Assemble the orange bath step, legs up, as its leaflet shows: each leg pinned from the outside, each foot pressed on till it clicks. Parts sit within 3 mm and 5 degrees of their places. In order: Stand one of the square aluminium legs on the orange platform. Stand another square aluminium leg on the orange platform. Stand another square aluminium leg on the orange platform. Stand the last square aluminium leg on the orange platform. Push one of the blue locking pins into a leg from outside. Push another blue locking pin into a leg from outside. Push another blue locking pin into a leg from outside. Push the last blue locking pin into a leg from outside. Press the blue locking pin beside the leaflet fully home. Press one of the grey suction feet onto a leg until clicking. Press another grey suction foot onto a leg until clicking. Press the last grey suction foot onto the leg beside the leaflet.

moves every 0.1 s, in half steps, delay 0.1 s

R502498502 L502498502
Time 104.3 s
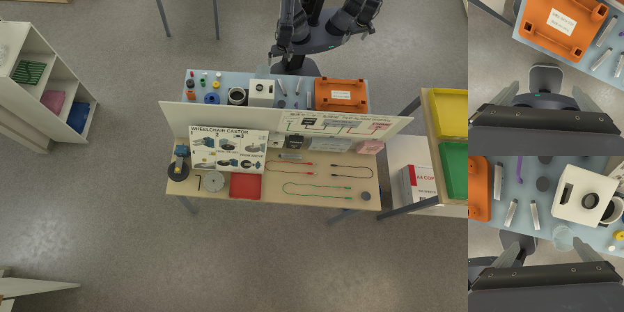C569 R561833522500600500403500474110e568756598 L668822549500600500403500474110e704755618

E511499
E536496
E566493
E588490
E588490
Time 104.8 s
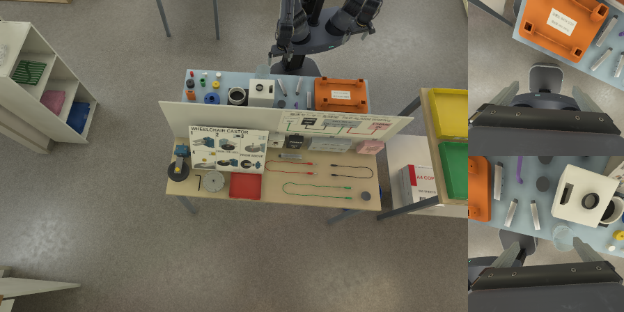C569 R561833522500600501403500474110e568756598 L668822549500600500403500474110e704755618

E566492
hold
hold
L501500503
hold
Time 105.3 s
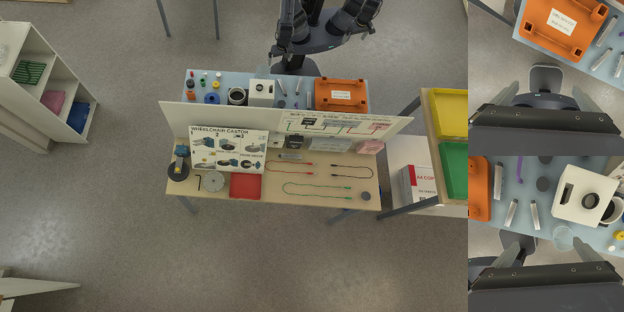C569 R561833522500600501403500474110e568756598 L668822549500600500403500474110e704755618

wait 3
B500497499
B500489498
B500479496
B500468494
B500459492
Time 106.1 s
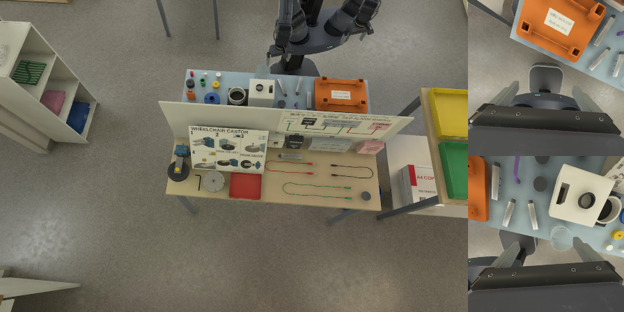C569 R555833521500600500403500475110e560756596 L662822547500600500403500475110e697755615

B500451490
B500445488
B500438487
B500432487
B500431486
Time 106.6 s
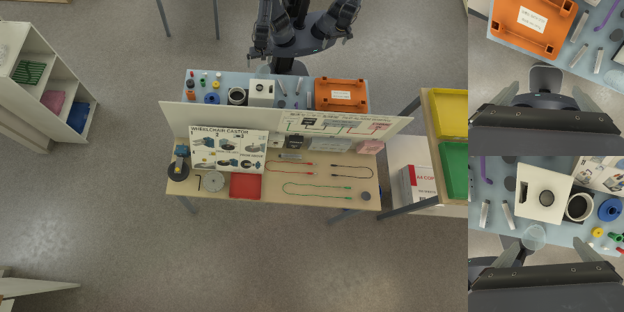C569 R523833517500600500402500479110e529756592 L631822539500600500402500479110e666755605

B499430486
L503498504 B499428486
B500430486
B500435486
B500439487
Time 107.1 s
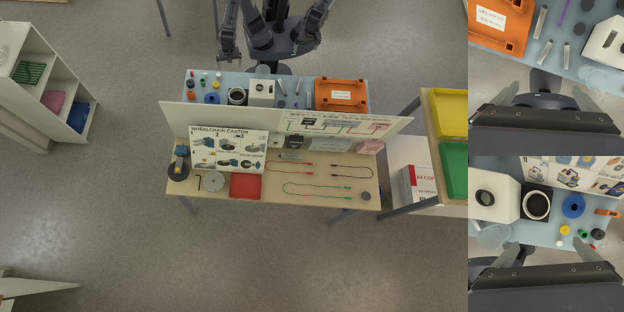C569 R477833514500600501401500485110e491756589 L585822530500600500401500485110e629755595

B500445489
B500453491
B500461492
B500471494
B500481496
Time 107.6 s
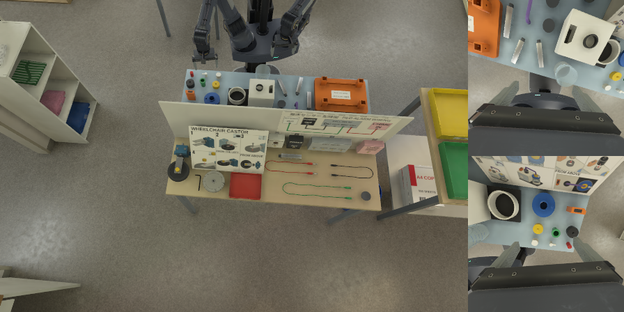C569 R450833514500600501401500488110e467756588 L559822526500600500401500488110e606755590

B500491498
hold
R501498503
hold
hold
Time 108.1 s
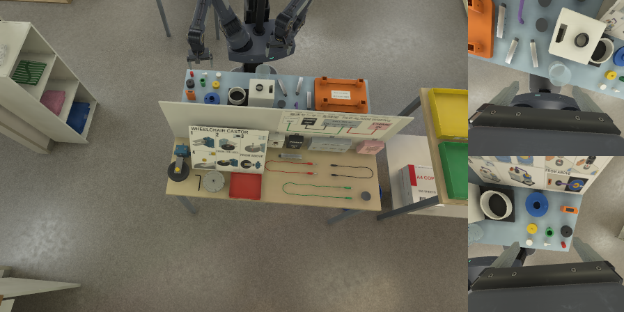C569 R448833514500600501401500488110e465756588 L557822526500600500401500488110e603755589

hold
hold
L520500525504500501460
L539504548508498501460
L557520559516496504460
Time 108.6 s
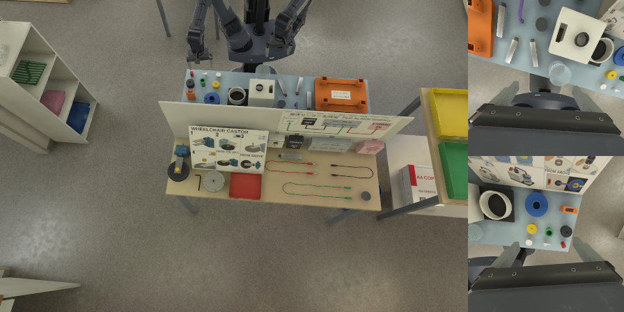C569 R448833514500600501401500488110e465756588 L561822530500600503401500488110e606754592

L561542552524494505500
L550566522530492505460
L533586492534490507460
L518592471534492507468
L513594462534492507500
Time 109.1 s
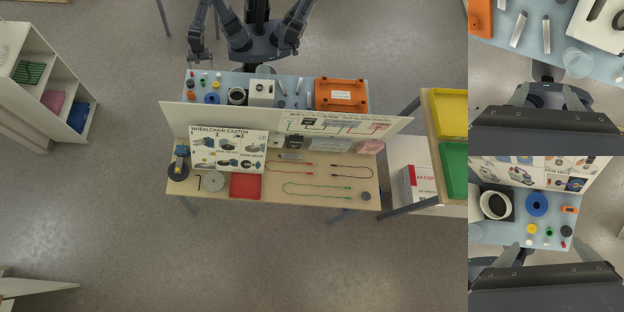C569 R448833514500600500401500488110e465756588 L571838535494596526402498481054e607757583

L511590461532492506500
L511592461531490508500
L511590461531492508500
L511590461531492508500
L508590462528492506500
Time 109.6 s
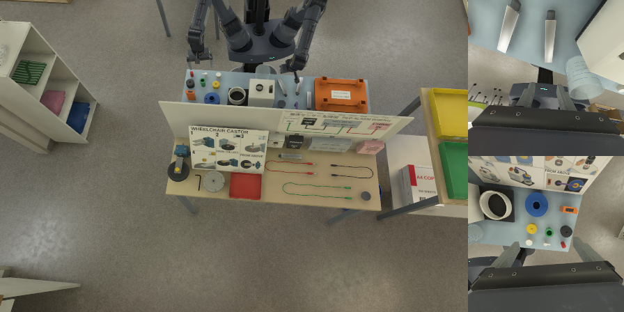C569 R448833514500600500401500488110e465756588 L574862524485584552403499474044e602773554

L509586467524492505500
L505572481516496502500
L503556493
L500530500
hold
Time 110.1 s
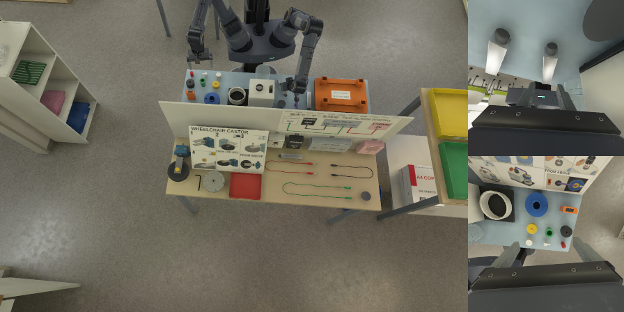C569 R448833514500600501401500488110e465756588 L575881518480574564405500470044e601789540

hold
L502498501
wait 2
L501498503
hold
L501498503
hold
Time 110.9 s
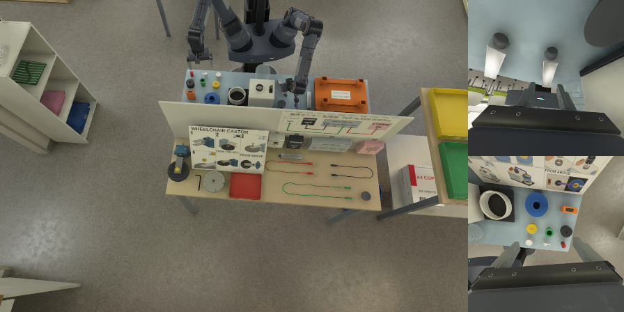C569 R448833514500600501401500488110e465756588 L575881518480575564405500470044e601788540

hold
L500520500
L497540497499500502500
L497548497
L500542500
L501526503500498500500
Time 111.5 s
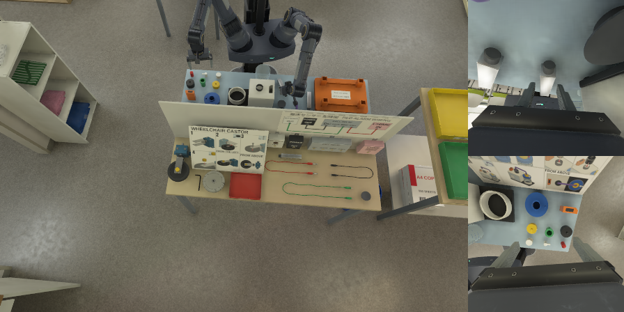C569 R448833514500600501401500488110e465756588 L575890517480574564405500470044e600794537

hold
L501500503500500500500
hold
L502498501500500500460
L500498500500500500460
L499498502500500500460
hold
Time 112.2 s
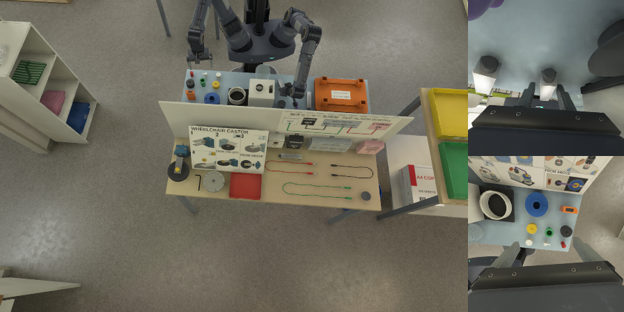C569 R448833514500600501401500488110e465756588 L575891517479574564405500469043e600795536

L501498503500500500463
hold
L502494501
L502470501
L504444500496500500500
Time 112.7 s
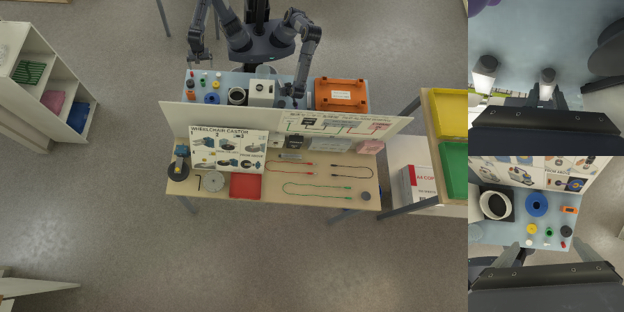C569 R448833514500600501401500488110e465756588 L575890517479574564405500469025e600794537

L517432494487504499500
L534436485480506496500
L546450477472508495500
L551468473465510495500
L554476472462510494500
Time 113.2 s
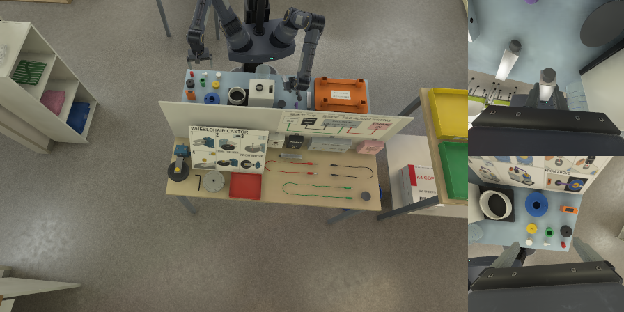C569 R448833514500600501401500488110e465756588 L583875512485586548403497475024e604780548

L555478470462510494500
L555476470464510494500
L557476471464510494500
L555476470462510494500
L555474470462510494500
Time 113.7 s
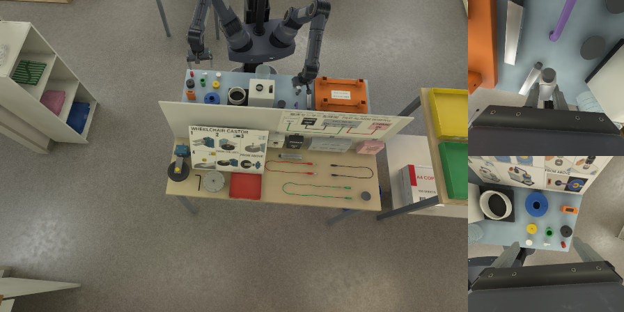C569 R448833514500600501401500488110e465756588 L597870504493598518401496485024e609770560

L553472469464510492500
L553472469464510492500
L552474471464510494500
L554472472462508494500
L552472471462508494500
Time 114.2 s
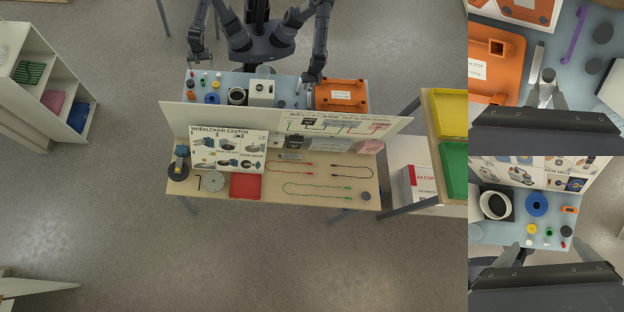C569 R448833514500600501401500488110e465756588 L610864497499599489400498494024e615764572

L551470468464510494500
L552470471464510494500
L552468471462510494500
L552468471462510494500
L550468470464510494500
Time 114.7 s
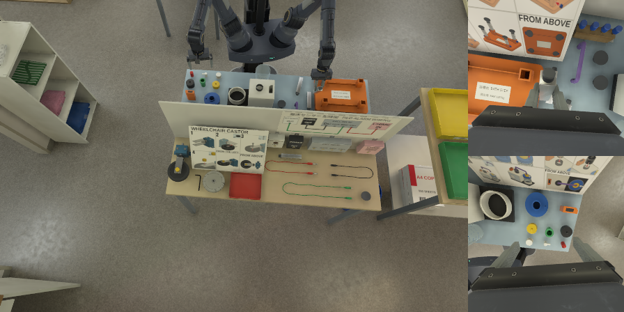C569 R448833514500600501401500488110e465756588 L624856489502590456400503503024e620762582

L548470471465510495500
L547474473465508495500
L537496482474506496500
L521518491484504498500
L507520498
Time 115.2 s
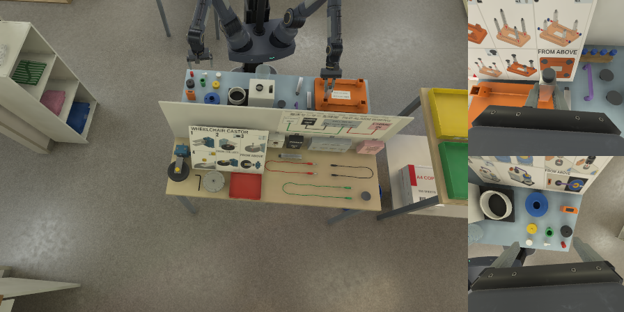C569 R448833514500600501401500488110e465756588 L635852482501575434401509508024e628764585

hold
hold
L499498502
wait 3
L497500503
hold
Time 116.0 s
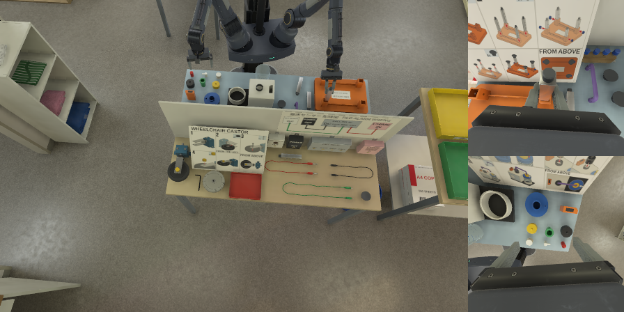C569 R448833514500600501401500488110e465756588 L635854482501574432401510509024e629764584

hold
hold
L502506501
L502512501
L499514502
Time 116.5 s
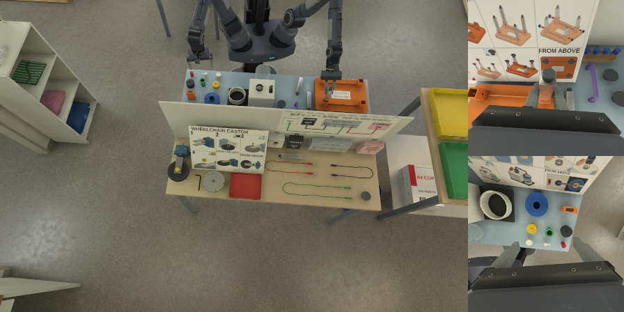C569 R448833514500600501401500488110e465756588 L635856482501574433401509509024e629765583

L497510501498500499500
L497508501497500501500
L499506502497500503500
L501512503494500509500
L505516504491500512500
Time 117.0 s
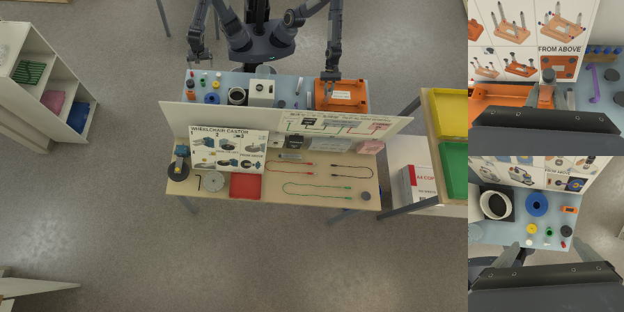C569 R448833514500600500401500488110e465756588 L635857482500572430401508508025e632766584

L506522507490500513500
L508524507490500513500
hold
hold
L499496502
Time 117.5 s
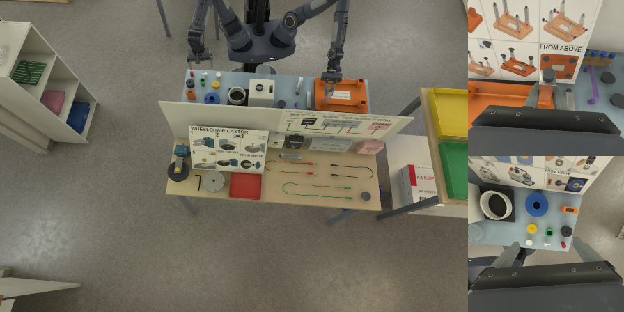C569 R448833514500600501401500488110e465756588 L636861483494567426400500508024e642772587

hold
L501500503
L499512502
L499524502
L499530502
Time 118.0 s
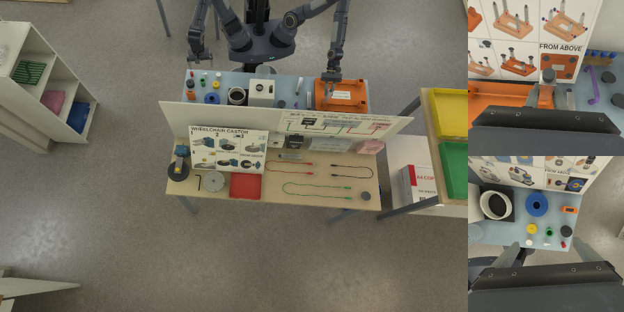C569 R448833514500600501401500488110e465756588 L637864483494567426400500508024e643773586

L501530503
L499528502
L499524502
L499512502
hold
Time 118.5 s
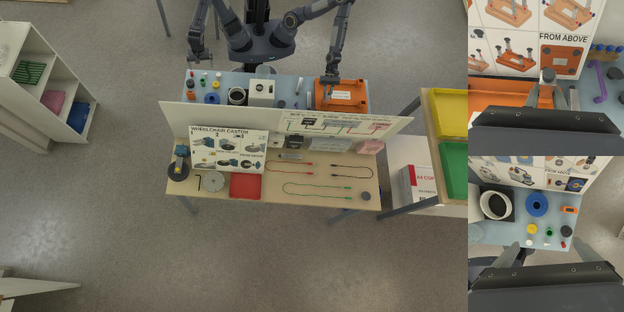C569 R448833514500600501401500488110e465756588 L636870483494567426400500508025e646777583

hold
L499502502500500500519
hold
hold
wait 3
L500484511
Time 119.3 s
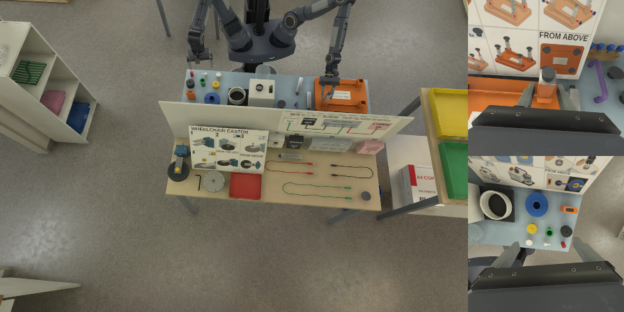C569 R448833514500600501401500488110e465756588 L636870483494567426400500508043e646777583

L502460527
L496452548507500498500
L482462573519502497500
L469482585530504495500
L464496587537504493500
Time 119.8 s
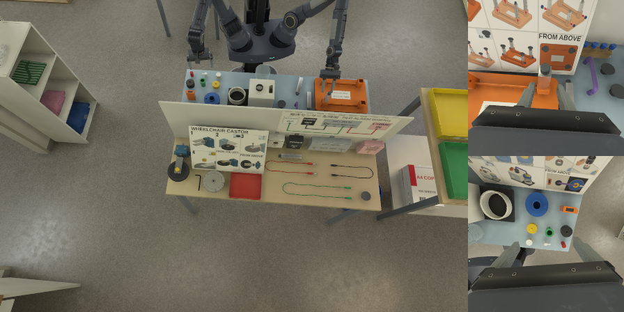C569 R448833514500600501401500488110e465756588 L634862494495573432400501509043e636766593

L462504580539504494500
L464504570541504494500
L467506558542504493500
L470504544542504491500
L472504534540502492500
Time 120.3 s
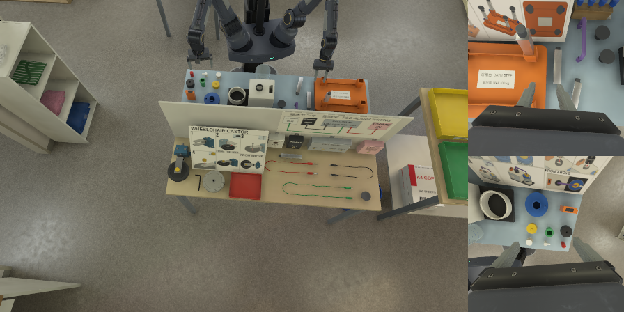C569 R448833514500600501401500488110e465756588 L625863512497592461401503513043e625760595

L471502531540502492500
L469502531540504492500
L469500529540504492500
L469500531540504492500
L469498529539504494500
